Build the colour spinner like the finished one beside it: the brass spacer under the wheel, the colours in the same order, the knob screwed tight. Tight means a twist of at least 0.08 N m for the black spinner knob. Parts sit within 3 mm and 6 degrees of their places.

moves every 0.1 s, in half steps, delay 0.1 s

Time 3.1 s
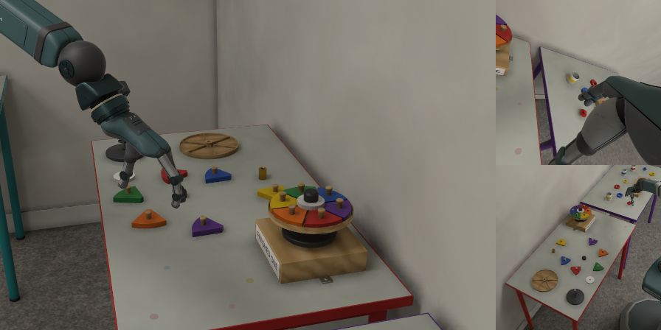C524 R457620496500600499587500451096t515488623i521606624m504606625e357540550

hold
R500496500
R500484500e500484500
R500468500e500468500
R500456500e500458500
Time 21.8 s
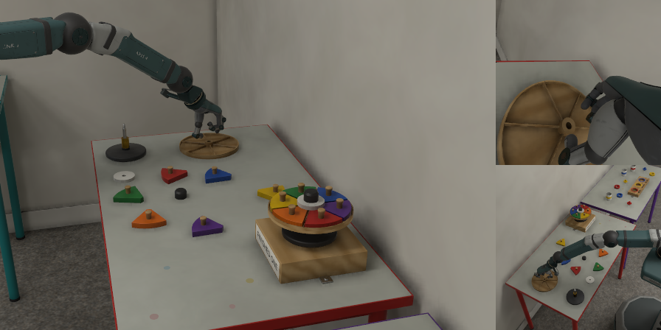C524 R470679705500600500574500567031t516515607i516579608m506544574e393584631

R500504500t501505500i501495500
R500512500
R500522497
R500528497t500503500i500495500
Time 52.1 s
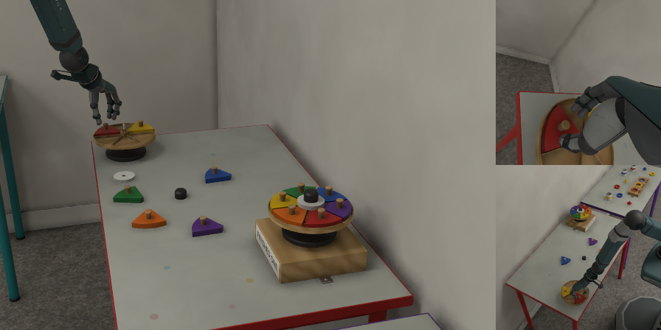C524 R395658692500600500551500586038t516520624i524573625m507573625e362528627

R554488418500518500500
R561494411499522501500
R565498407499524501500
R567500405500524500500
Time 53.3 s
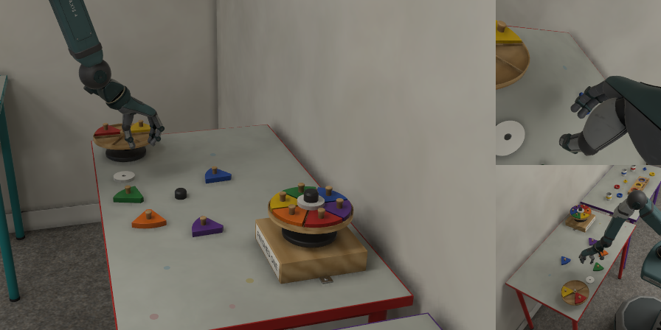C524 R431658639500600501586500551039t515520624i524573625m507573625e380524604

R567514405499526501500
R567514405499524499500
R565514407499524499500
R565516407499524499500
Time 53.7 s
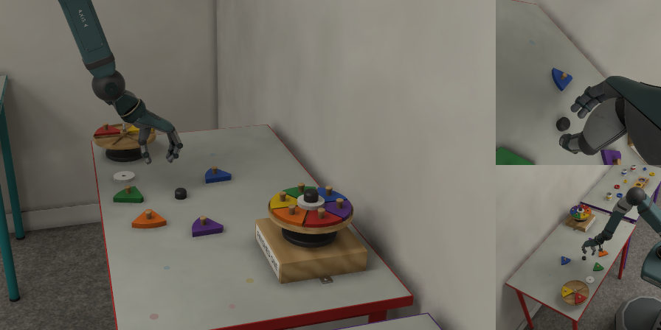C524 R444661620500600500594500534039t515520624i524573625m507573625e387527595

R565518407499522499500
R565518407499522499500
R564520408500522500500
R562522410500520500500
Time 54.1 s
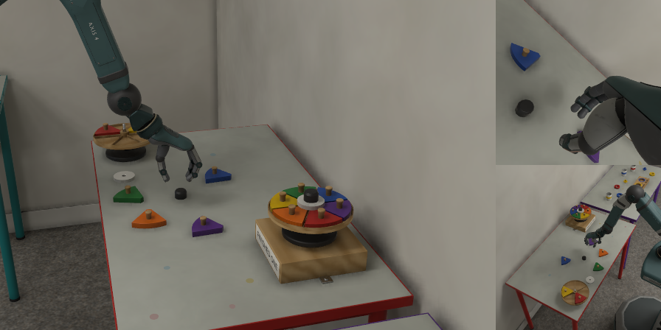C524 R458665601500600500598500517039t515520624i524573625m507573625e395532586

R557524418499518499500
R547526431499514499500
R534526449499510499500
R523524466499506499500
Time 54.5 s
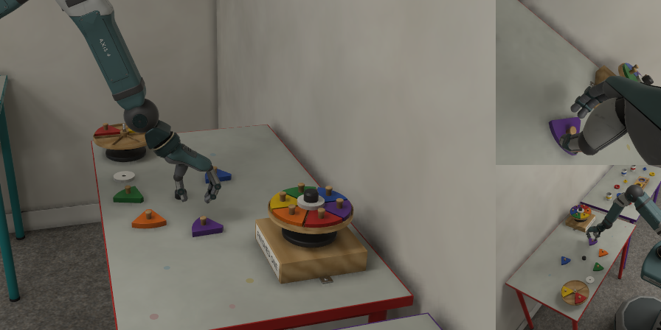C524 R469670584499600500600501504039t515520624i524573625m507573625e401539577

R511516483
hold
R500500497
hold
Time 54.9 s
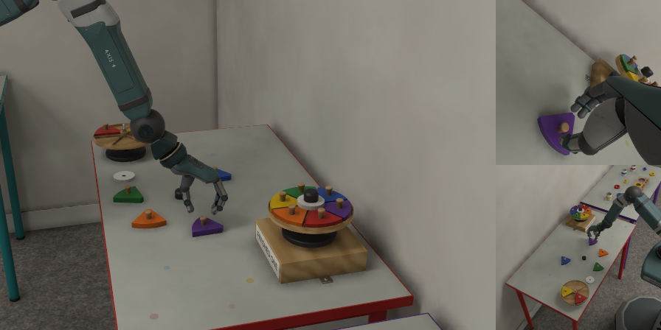C524 R472673580500600500600500502039t515520624i524573625m507573625e403542575

hold
hold
R499512501t500512500i500489500m500488500
R500524503
R500530503t500512500i500488500m500487500
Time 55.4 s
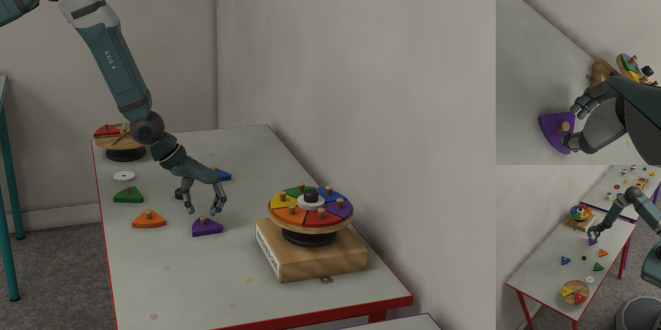C524 R472675580500600500600500502028t515525625i524568625m507568626e403543575

R499530501t500501500i500499500m500499500
R500526500t500505498i499497499m500497498
R500518500t500504500i500495500m500496500
R500508500i500496500
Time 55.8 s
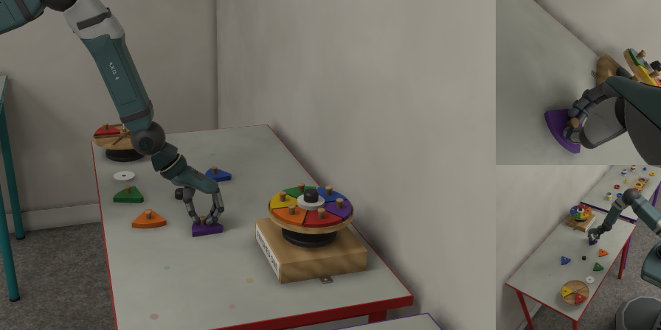C524 R472681580500600500600500502013t516533624i524562625m507561625e406548575

Ri500496501
Rt500501499i500500499m500500499
Rt500506498i499498499m499498498
Rt501510496i499496498m499496497
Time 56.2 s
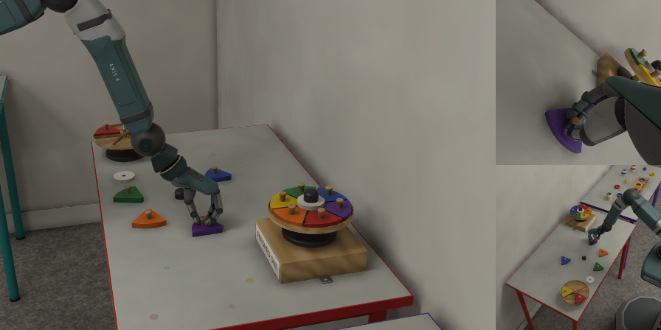C524 R472681580500600500600500502008t516535624i524558625m507558625e406548575

Rt501511497m499495498
Rt501510497i499494498m500495498
hold
Rt500509497
R500492500
R496482504500500500500
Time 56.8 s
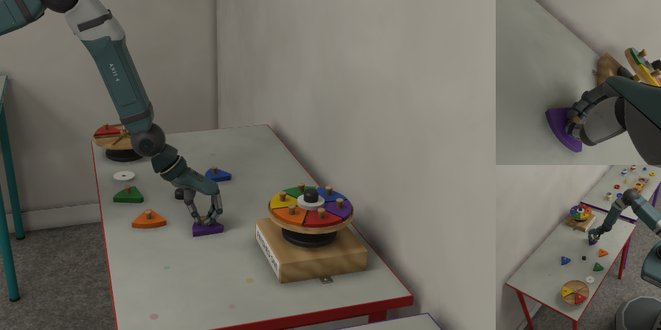C524 R472681580500600500600500502004t516538624i524557625m506556624e406549575

R484472516500498500500
R472468531500494500500
R458468548500490500500
R446470562500486500500
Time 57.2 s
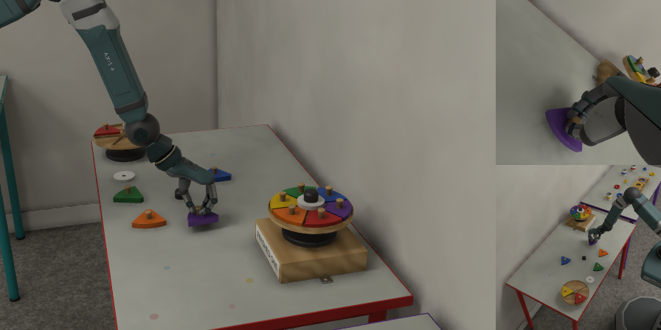C524 R468675585500600500600500505004t516538624i524557625m506556624e404543577

R436470572500482500500
R431472578499480501500
R431474581500480500500
R429476582501480501500
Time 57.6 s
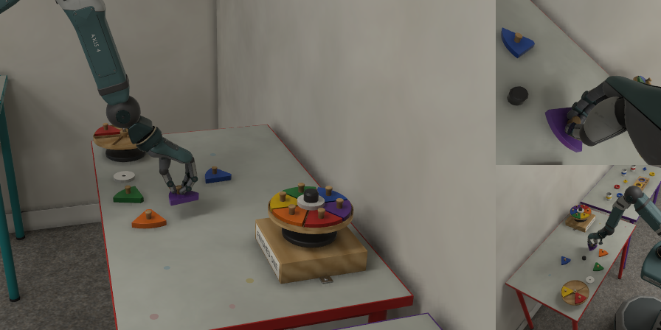C524 R453669602501600499598499520004t516538624i524557625m506556624e396533587

R429476582501478501500
R428476583500476500500
R428478583500474500500
R428480583499474501500
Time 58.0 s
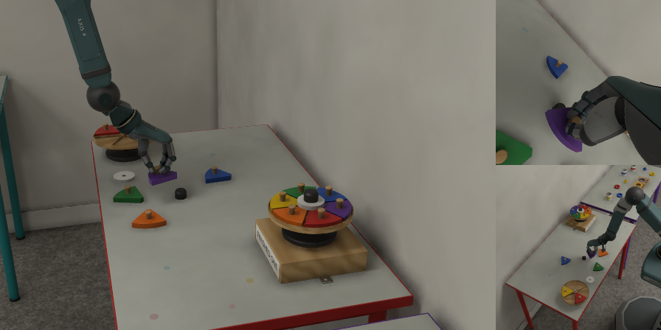C524 R440664616501600499594499534004t516538624i524557625m506556624e390528594

R429480585500474503500
R429478588501474501500
R429480588500472500500
R429482588500472500500
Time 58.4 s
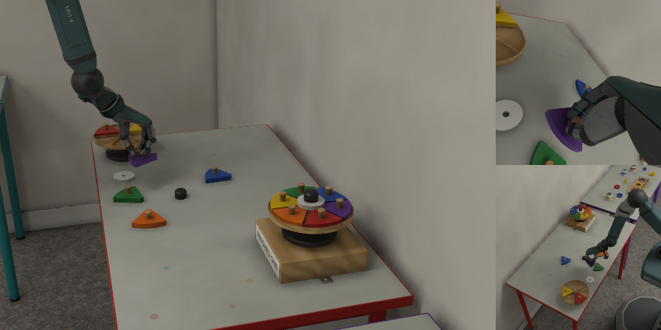C524 R424659636501600499584500554004t516538624i524557625m506556624e379523604

R432484590500472500500
R433486592501472501500
R435488593501472501500
R436488595500474500500
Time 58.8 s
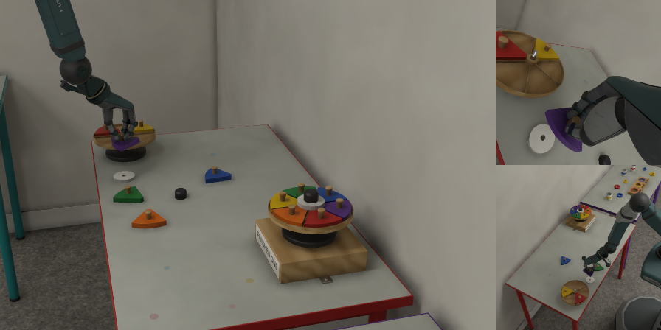C524 R412657652501600499573500568004t516538624i524557625m506556624e372521610

R439494595500474500500
R443500590501476501500
R453506581501480501500
R463512565501486501500
